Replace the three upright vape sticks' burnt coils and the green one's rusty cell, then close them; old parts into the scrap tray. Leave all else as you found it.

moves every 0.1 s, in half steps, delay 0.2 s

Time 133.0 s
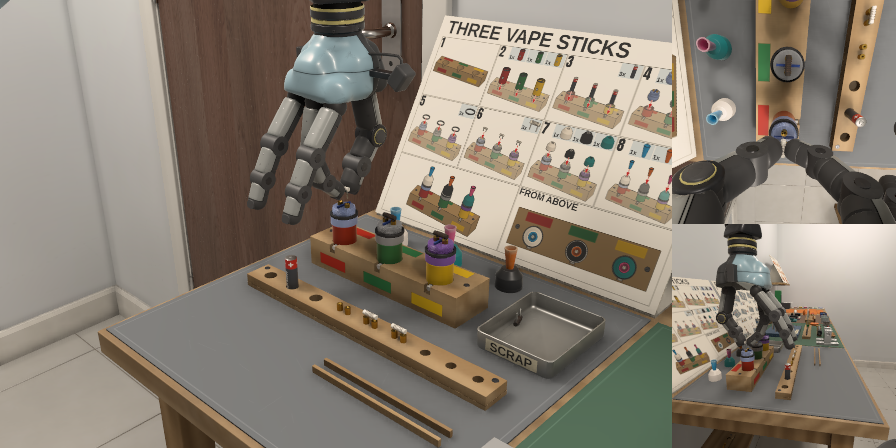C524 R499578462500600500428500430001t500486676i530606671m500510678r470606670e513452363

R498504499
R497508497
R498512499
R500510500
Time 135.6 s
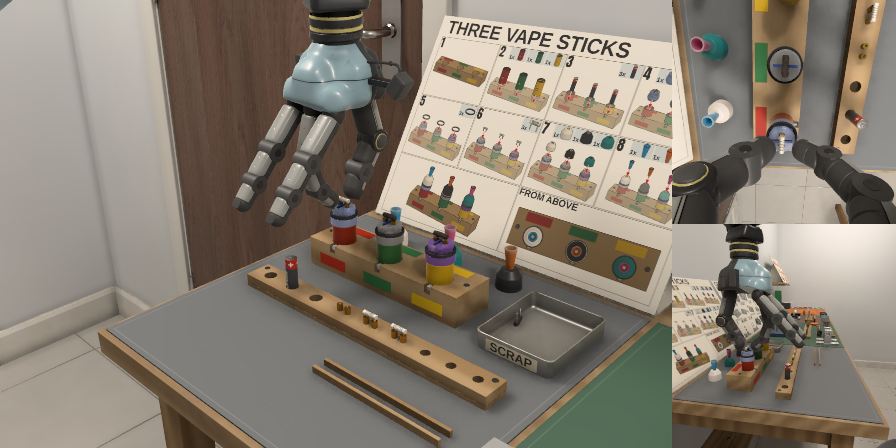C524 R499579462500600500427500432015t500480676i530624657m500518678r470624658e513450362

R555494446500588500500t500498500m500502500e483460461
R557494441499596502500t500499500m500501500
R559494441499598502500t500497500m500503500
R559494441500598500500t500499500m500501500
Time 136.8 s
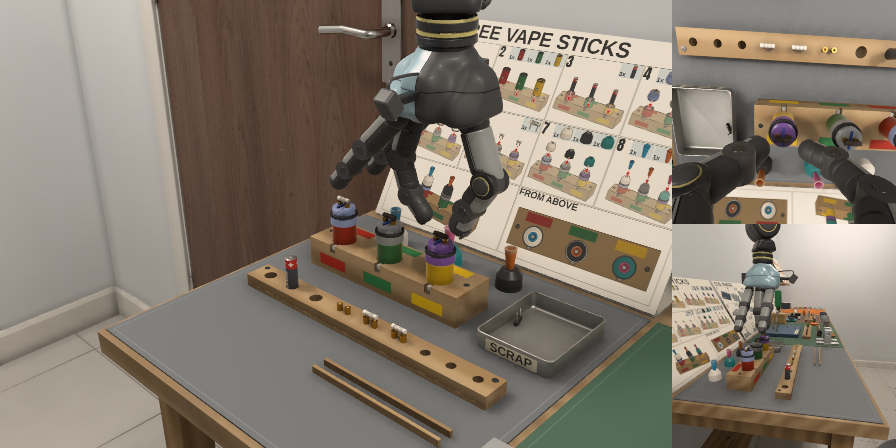C524 R525577435500600500431500572027t500474676i530624657m500524678r470624657e502434350

R498510499
R498520499
R498522499
R500516500t500503500m500498500
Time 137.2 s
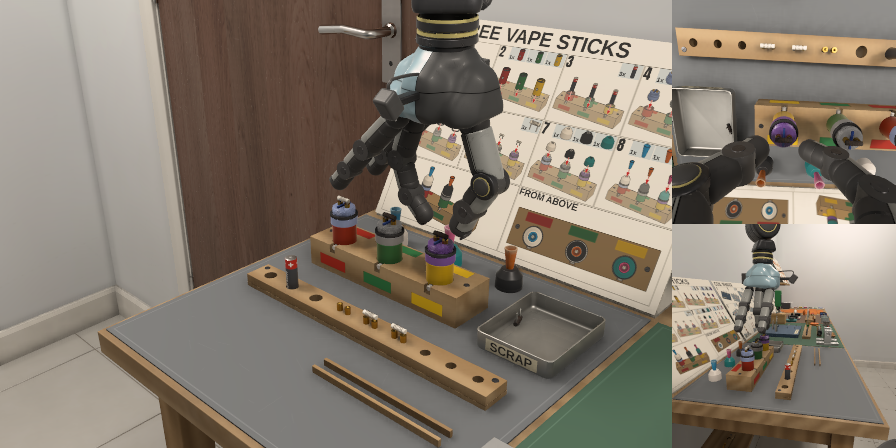C524 R525579435500600500430500572027t500474676i530624657m500524678r470624657e503434351

R500510500t500506500m500495500
R500504500m500495500
Rt500506500m500495500
Rt500505500m500494500
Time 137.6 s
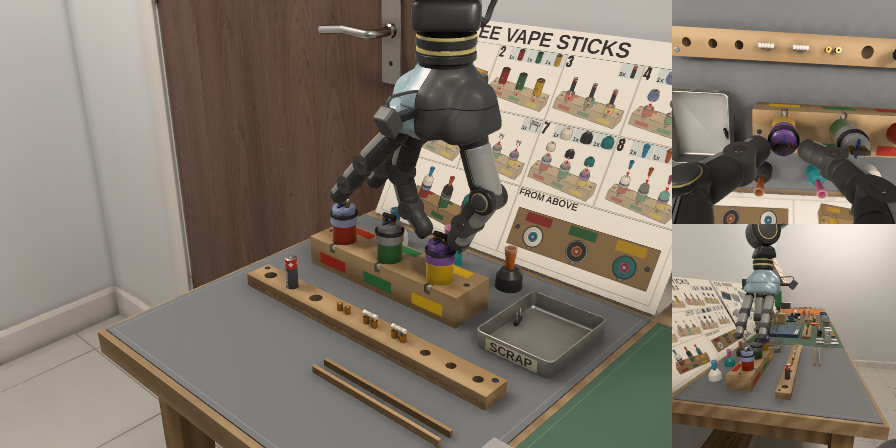C524 R525582435500600500430500572021t500477676i530624657m500521678r470624657e503436352

Rt500503499m500497499
Rt500505498i500497503m500493497r500496504
Rt500506497i500493506m500491496r500493506
Rt500507497i500493506m500490496r500493506
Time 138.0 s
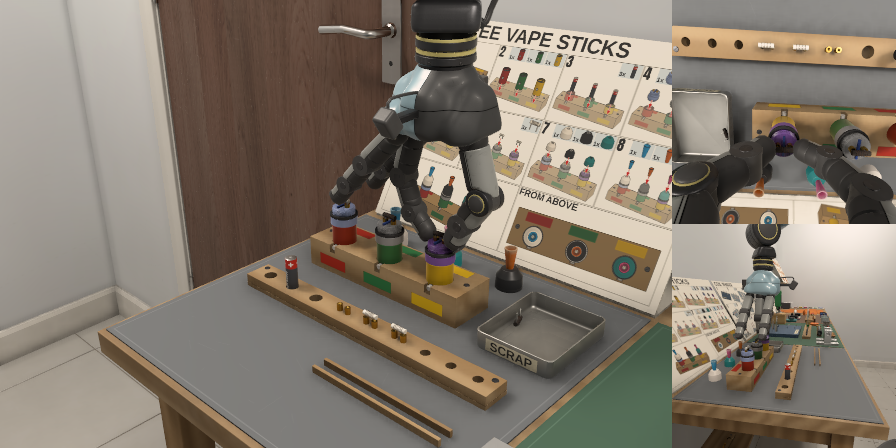C524 R525582435500600500430500572015t500480676i530624657m500518679r470624657e503436352

Ri500492506r500492506
Ri500492506r500492506
Rt500506498i500492506r500492506
R500490500i500492505r500492505
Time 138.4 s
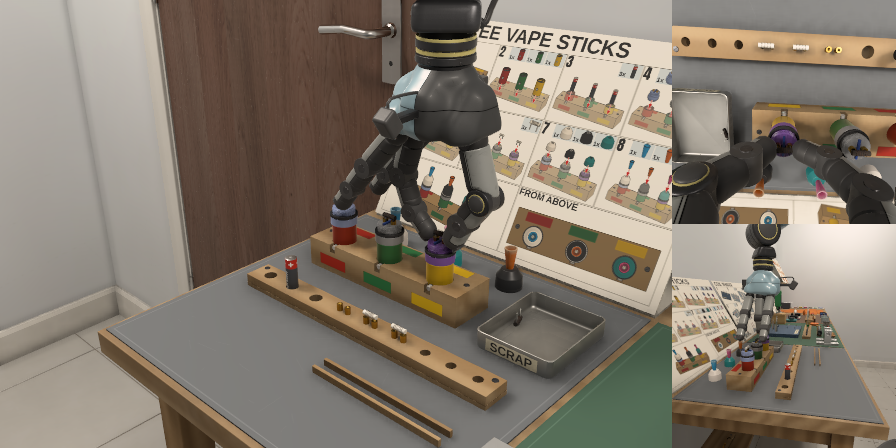C524 R525582435500600500430500572013t500481676i530616665m500518678r470615665e503436352

R501480498501498498500i500492505r500492505e499492487
R506466496503490499500e499488476
R514462491502478501500i500494504r500494503
R529480481501454503500
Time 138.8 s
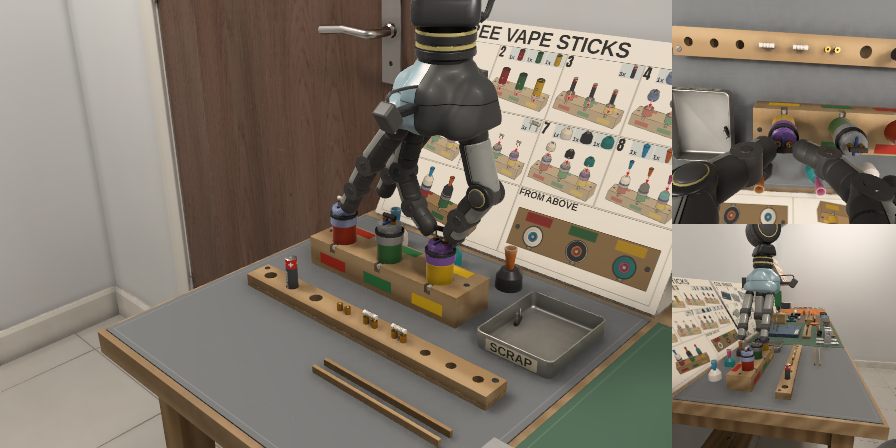C524 R525579435500600500429500570013t500481676i530606671m500518678r470606671e503434349

R543506472500432504500i500497502r500495502
R553524467500422504500i500500499r500495502
R553530469502420505500r500495502
R550532470500420504500i500500499r500496502
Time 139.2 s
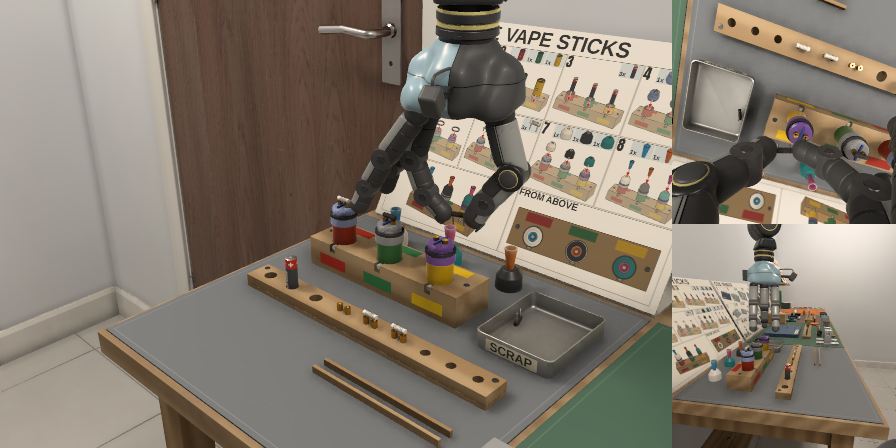C524 R532576430498600501407498537013t500481676i530601674m500518678r470599674e511439340

R551534468501422503500i500495502e560562457
R550534470501422503500
R551536468499422504500i500494503
R545540472497430503500
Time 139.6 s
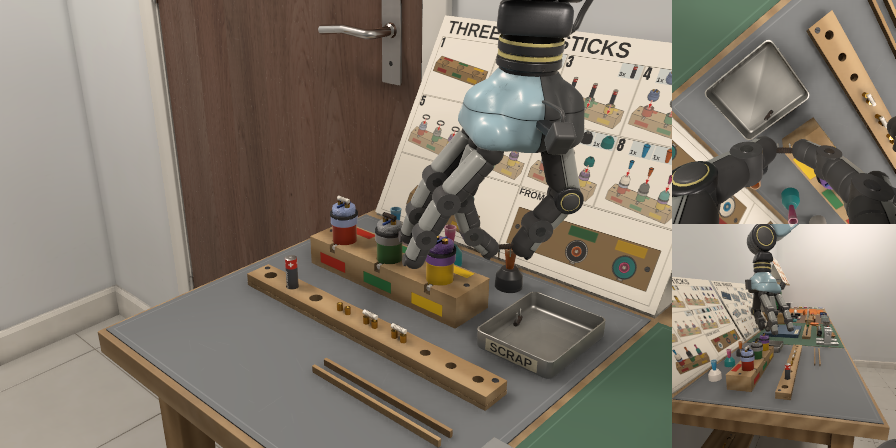C524 R543583424494600499403494477013t500481676i530599674m500518678r470595676e525452330

R527540485497456501500
R509534493500480500500
R500518500501494498500
hold
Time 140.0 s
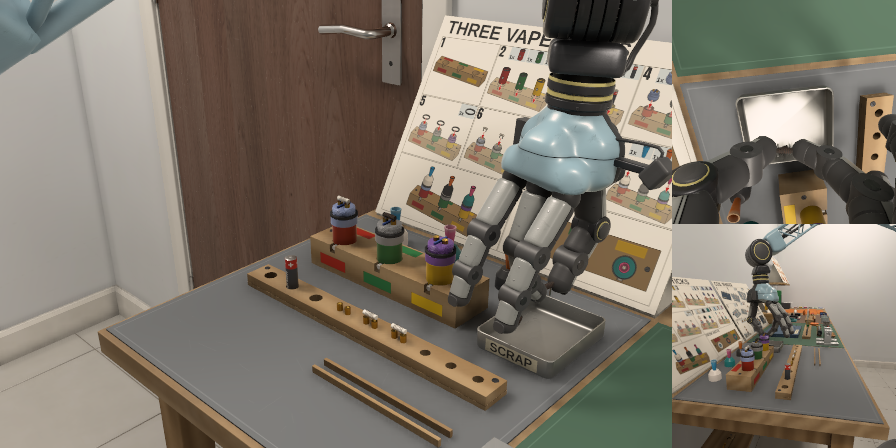C524 R551592419493600495421491439013t500481676i530595676m500518678r470595676e531462327

R500498500
hold
hold
R500514500
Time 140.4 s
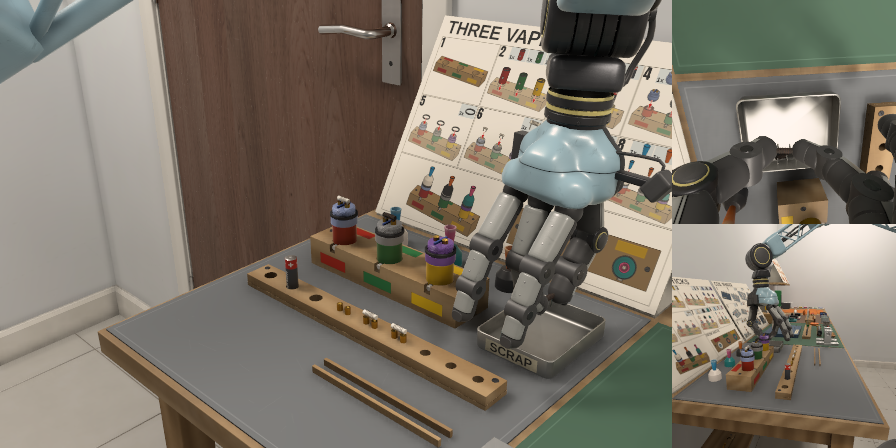C524 R551593419493600495422492438013t500481676i530594676m500518678r470595676e531462328

R499530497
R499534497
R498526499
R497514501
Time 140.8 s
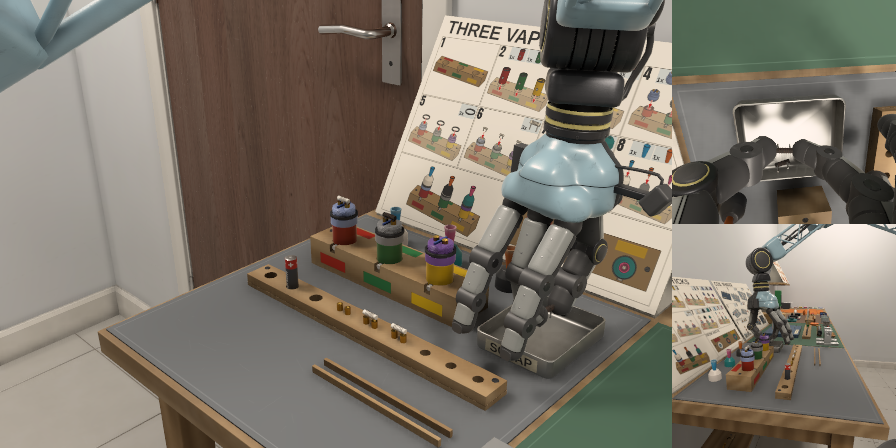C524 R551598418493600495422492438013t500481676i530594676m500518678r470595676e532465329

hold
hold
hold
Rt500505499m500493498
R500500500t500502499m500498499
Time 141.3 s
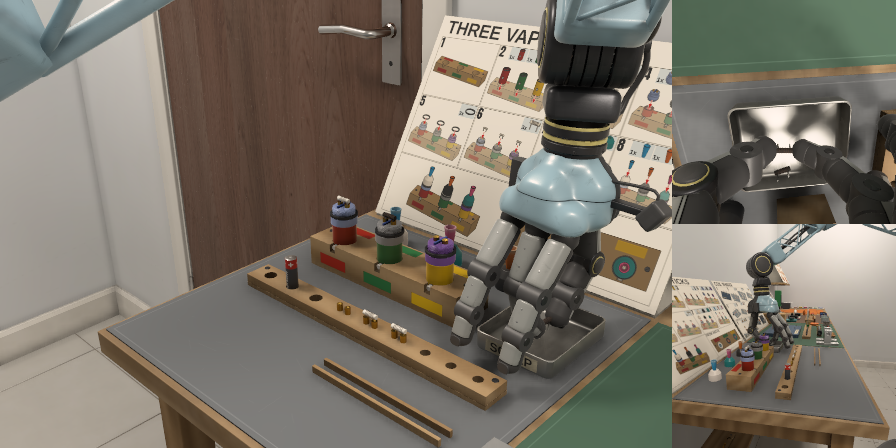C524 R551600418493600495422492438014t500481676i530594676m500518678r470595676e533466329

Rt500499500m500501500
hold
Rt500499500
R500498500t500499500m500501500
R500486500t500497500m500503500e500500494
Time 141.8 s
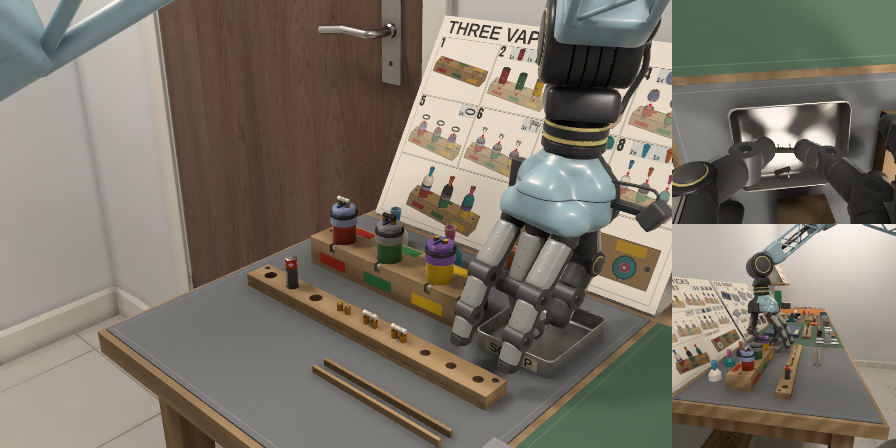C524 R551600418493600495422492438017t500480676i530594676m500520678r470595676e533466329

R496474499t500499500m500501500
R475468497501498498500t500498500i500507497m500501500r500507497
R448470495501496498500t500500499i500517491m500498500r500517491
R424478492503494497500i500523486r500520488
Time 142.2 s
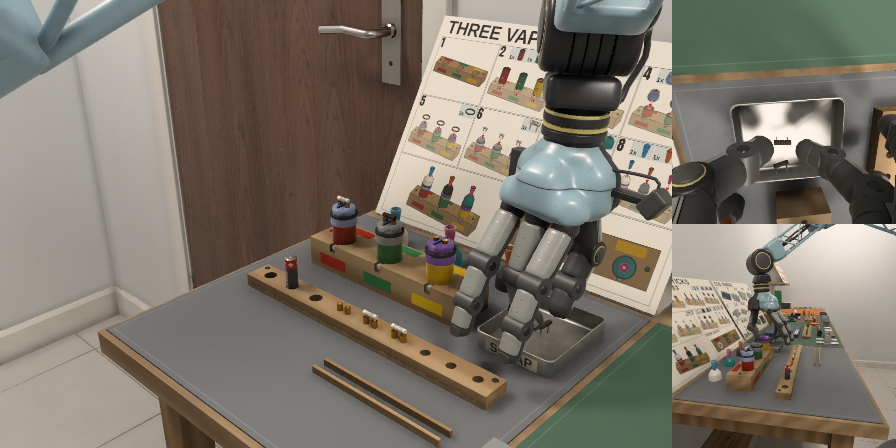C524 R549595418494600495422492438020t500478676i530596676m500521678r470596676e531463328

R412486490503494497500t500502500i500523483r500523484
R406488489503492497500t500501500i500515489m500497499r500515488
R406488489503492497500t500504499i500503498m500493498r500504497e468456499
R410488489503494497500t500502500i500503497m500497500r500503497e470460501
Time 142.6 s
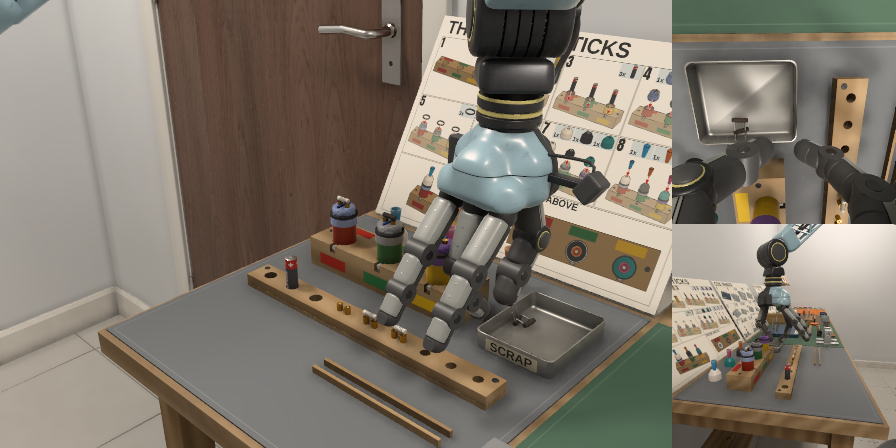C524 R531592416497600497425496434017t500479676i530622659m500519678r470622660e524452327

R418492490503494497500i500501499m500499500r500504496
R440504494503494499500t500504499i500499501m500495498r500502498
R465512495t500499500i500504497m500501500r500504496
R488512498t500501499i500503497m500497499r500504497
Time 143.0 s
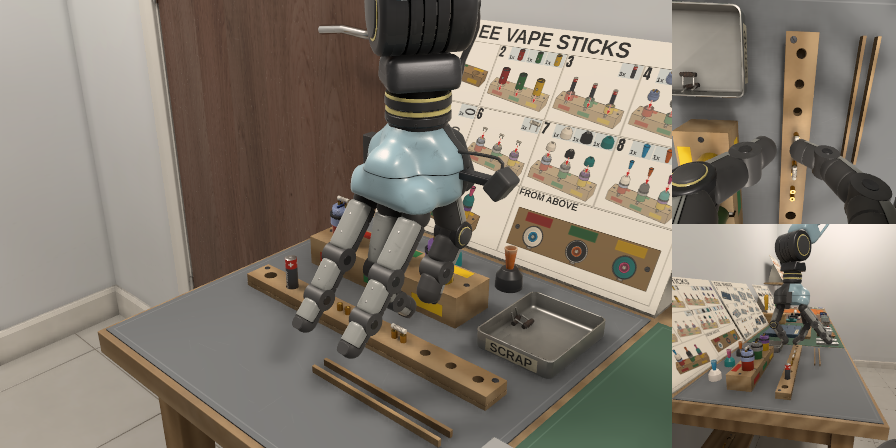C524 R514591414501600500428500430011t500481675i530621661m500515677r470620661e518444329

Rt500499501i500504497m500503502r500503497
Ri500504497r500505496
Ri500503497
hold
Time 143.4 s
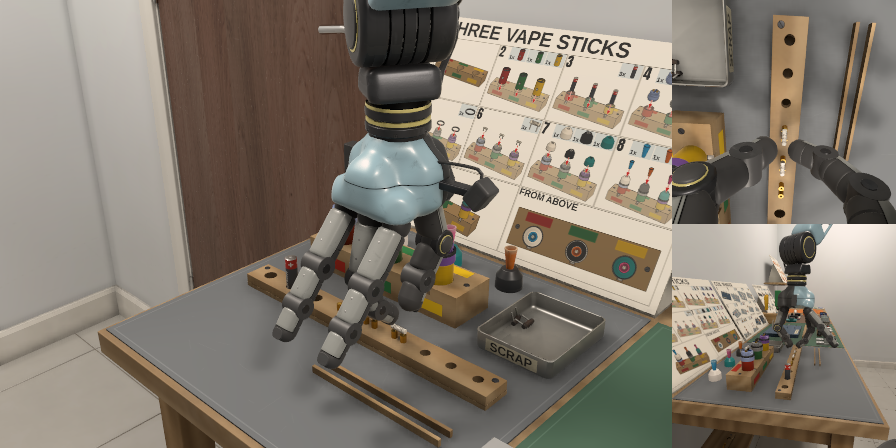C524 R512592414500600500428500430011t500481675i530624658m500515678r470622659e518444330

hold
R499512497i500503497
R497524497
R497528497
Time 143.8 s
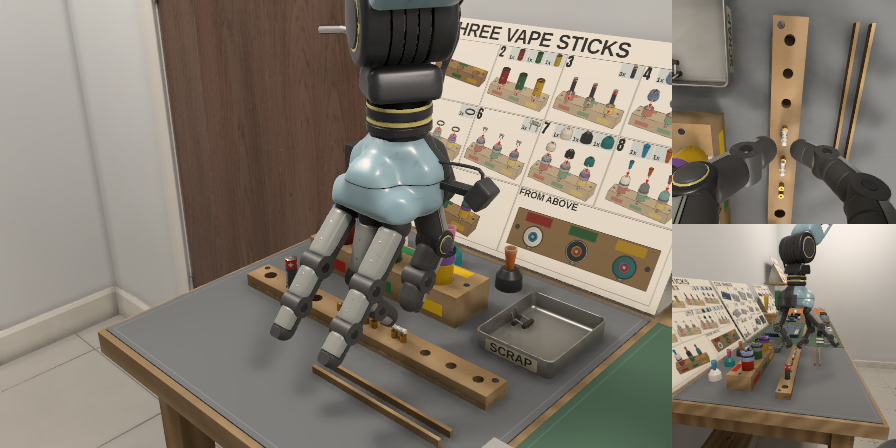C524 R512593414500600500428500430012t500481676i530622660m500516678r470624657e518445330

R498520499t500502500i500503497m500498500
R500512500t500505500m500495500
Rt500505500m500494500
Rt500505500i500503497m500494500
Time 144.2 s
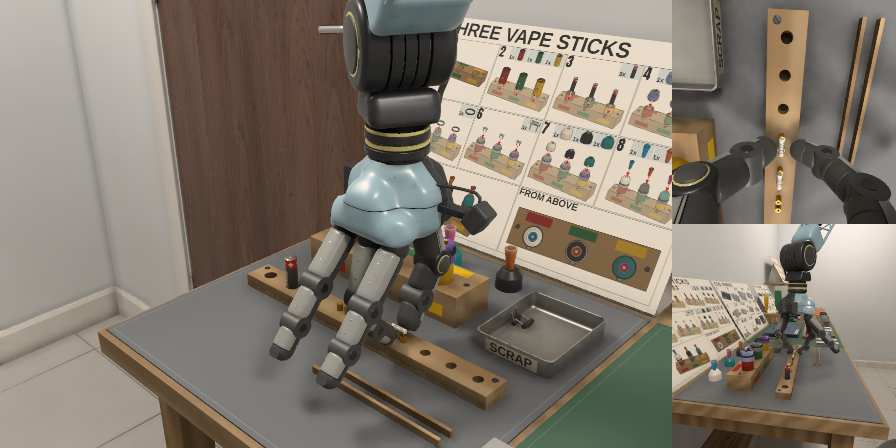C524 R512598413500600500428500430009t500482676i530622660m500514678r470624657e520447332

Rt500500499m500494500
Rt500503498i500502498m500496498r500499501
Rt500505498i500499501m500495497r500495504
Ri500497503r500493506
